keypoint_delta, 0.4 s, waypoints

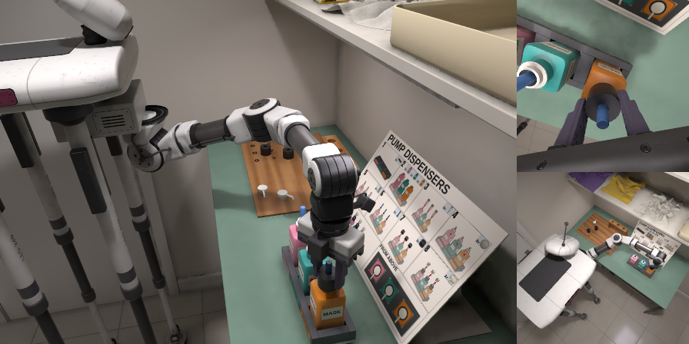R 98 553 525, 0 100 0, 71 0 -70, 40. Base. Camera 703, -3 52 86, 100 6 0

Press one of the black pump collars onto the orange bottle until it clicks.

R500518500507500492492500507 B500500500
